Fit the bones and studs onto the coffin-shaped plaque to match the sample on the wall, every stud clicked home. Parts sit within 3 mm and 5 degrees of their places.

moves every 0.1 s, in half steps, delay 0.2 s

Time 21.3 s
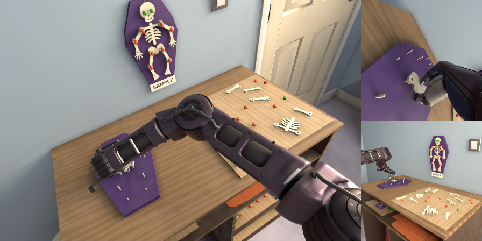C543 R430649357521596519443497582012t513522604i513555605m505537560r492534553l482533548e498583339

R503482497
R501482497
R502488499e500492500
Re497494499
hold
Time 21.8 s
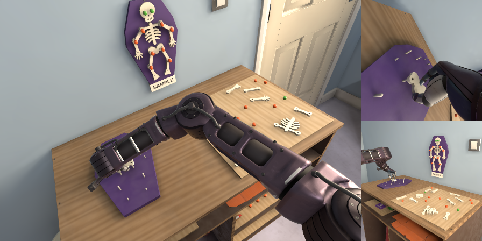C543 R430647357521596519443497582012t513522604i513555605m505537560r492534553l482533548e499582340

hold
R499500496499500503500
R499506496497498505500
R501510497
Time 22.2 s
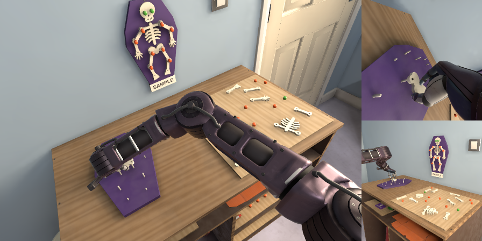C543 R430647357521596519443497582012t513522604i513555605m505537560r492534553l482533548e498581339

R504510499
R501506497
hold
hold
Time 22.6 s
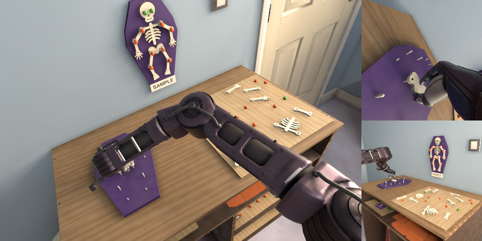C543 R430649357519597518442496582012t513522604i513555605m505537560r492534553l482533548e499582340

hold
R501488497
R501480497
R501482497501500502500
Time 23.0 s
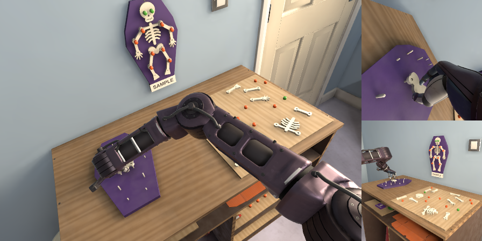C543 R430649357519597518442496581012t513522604i513555605m505537560r492534553l482533548e499582340

hold
R502496499
hold
hold
